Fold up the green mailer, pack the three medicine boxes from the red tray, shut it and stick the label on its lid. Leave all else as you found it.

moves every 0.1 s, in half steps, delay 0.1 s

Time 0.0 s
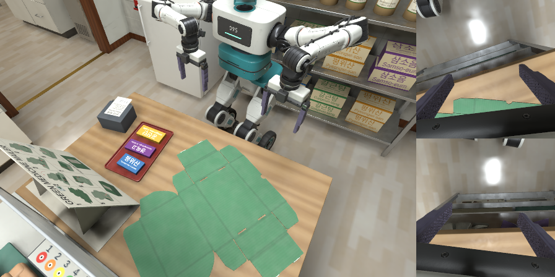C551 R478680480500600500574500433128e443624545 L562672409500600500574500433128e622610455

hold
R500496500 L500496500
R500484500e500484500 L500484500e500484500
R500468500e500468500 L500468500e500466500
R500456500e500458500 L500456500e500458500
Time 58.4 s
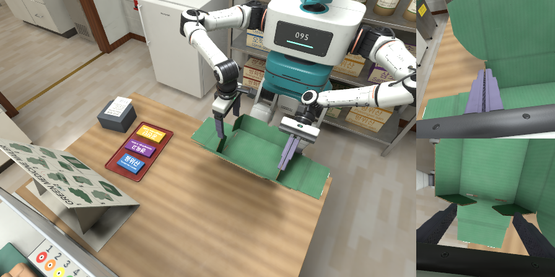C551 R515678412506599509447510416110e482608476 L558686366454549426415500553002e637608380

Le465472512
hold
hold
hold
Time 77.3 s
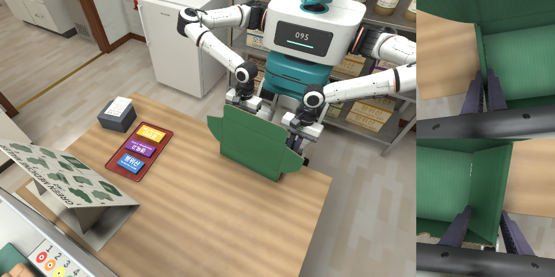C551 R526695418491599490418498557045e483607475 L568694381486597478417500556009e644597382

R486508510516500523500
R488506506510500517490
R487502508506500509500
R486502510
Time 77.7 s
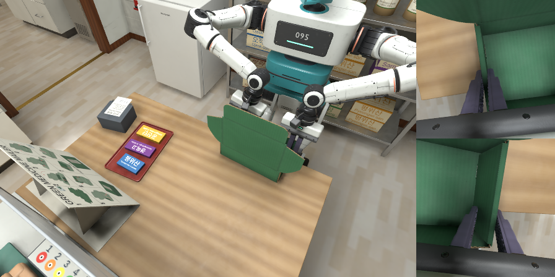C551 R524696420477597499419482556033e488605469 L568694381486597478417501556009e644597382

R486502510
hold
R491502506505500506490
hold
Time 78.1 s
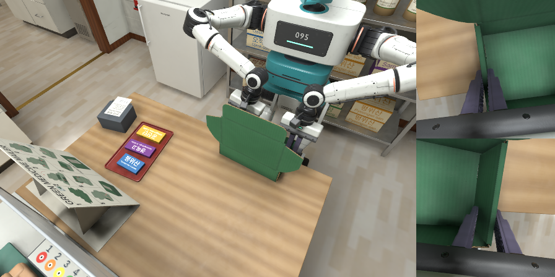C551 R523696420478598498419483556029e486605472 L568694381485597479417499556009e644597382

R494504505506500509490
R494504505508500510490
R494506505509500511490
R494506505513500516500
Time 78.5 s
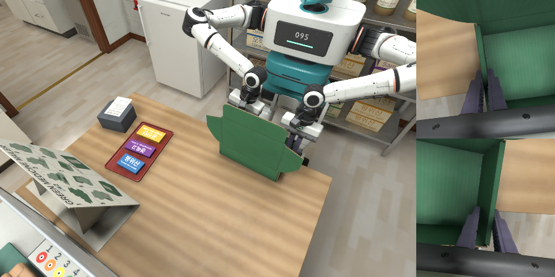C551 R522696421479598498419483556022e486605471 L568694381485597479417500556009e644597382

R495506504514500522500
R495508504516500523500
R496508502517500521500
R496508502513500519490
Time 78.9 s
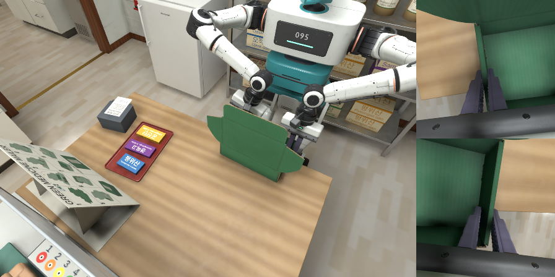C551 R522696421468595505421470554021e493605464 L568694381486597478417500556009e644597382

R498508503511500515490
hold
R498508503508500510513
hold
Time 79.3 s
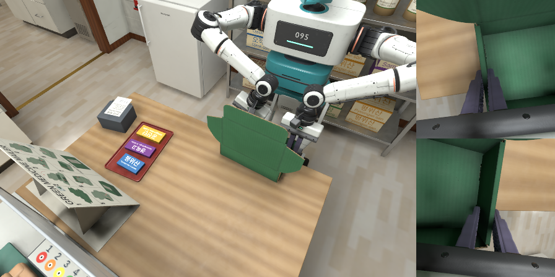C551 R521696421464593508423465553024e495605463 L568694381486597478417500556009e644597382

hold
hold
hold
hold
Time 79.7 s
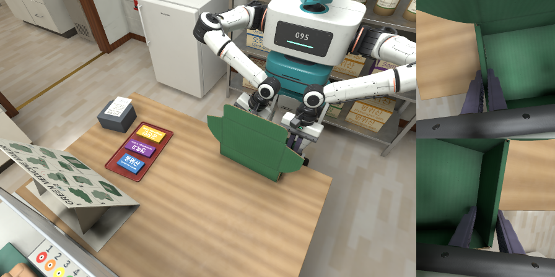C551 R521697421460591510424461552036e497606461 L568694381486597478417500556009e644597382

R506488499
R512472496
R521452495
R525438493498500499500
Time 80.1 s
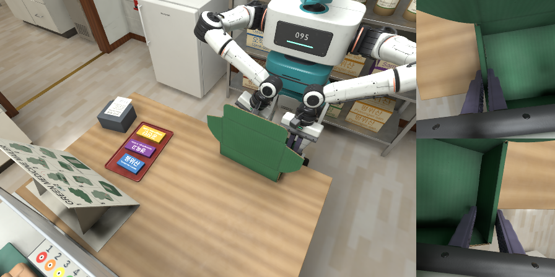C551 R523694421460591511424461552036e498604460 L568694381486597478417500556009e644597382

R518448485491500491500
R506466477483498486500
R493482471472498478500
R488490465466498471500
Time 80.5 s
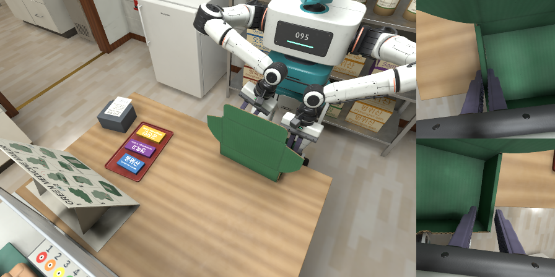C551 R526682417467594501421472555036e493598467 L568694381486597479417500556009e644597382

R487494469470498474500
R490498476475498480500
R495514487486498488500
R499528494
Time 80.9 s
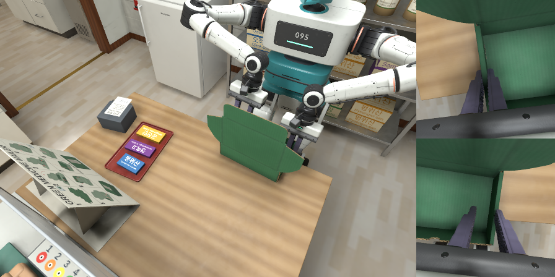C551 R523682411484597480418499557036e483602478 L568694381486597479417500556009e644597382

R501530498498500499500
R500524500
R499530502e501506496
R499534502
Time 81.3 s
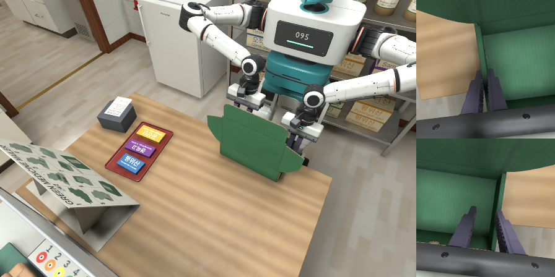C551 R524685410485596478418500557036e482603477 L568694381486597479417500556009e644597382

hold
hold
R496520502
R496502502
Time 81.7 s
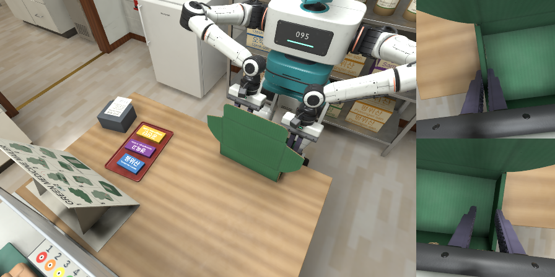C551 R524685410484596479418499557036e483602477 L568694381486597479417500556009e644597382

R492474504501494496500
R483448510501484498512
R466454520504466501500
R448480529509450501523
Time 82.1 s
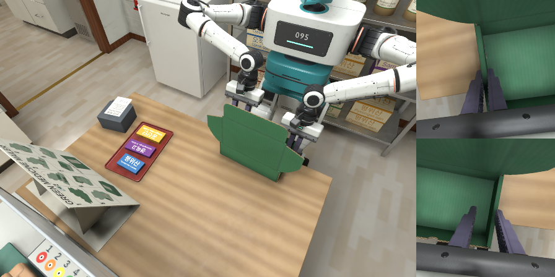C551 R521678412487597479412499548036e480600484 L568694381486597479417500556009e644597382

R436494536510440502500
R431496539512434504513
R430496541512430504500
R429496543512430504511
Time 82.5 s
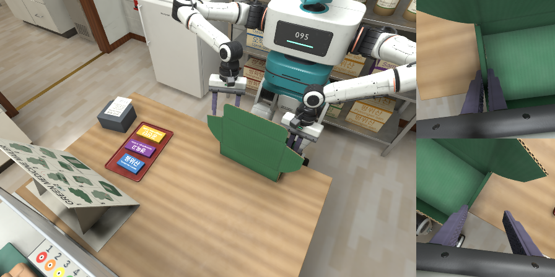C551 R506676421494598482400495503070e472604499 L568694381486597479417500556009e644596382

R429494543512430504500e485508556
R429494543512430504511
R427494542514430505500
R426498543514430505510
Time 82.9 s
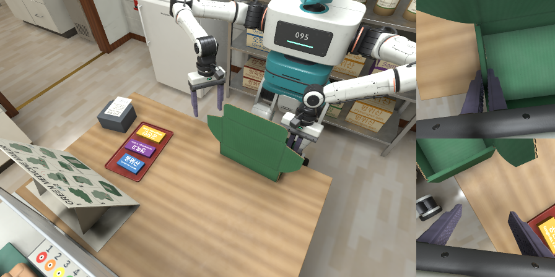C551 R490675430500599489413495451092e469606511 L568694381486597479417500556009e644597382

R422500545512434504500
R417504549509442504504
R411514555508456503500
R404524560506470502500e497516549
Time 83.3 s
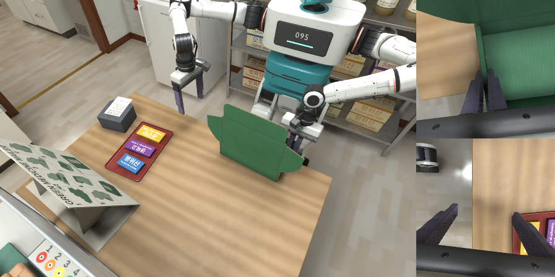C551 R473675441501600498446498416106e468610519 L568694381486597479417500556009e644597382

R414530557503484502500e499512546 L502500504
R428528547 L504498508500498500500
R450520533 L505494511500496500500
R471512521 L506492512500496500500
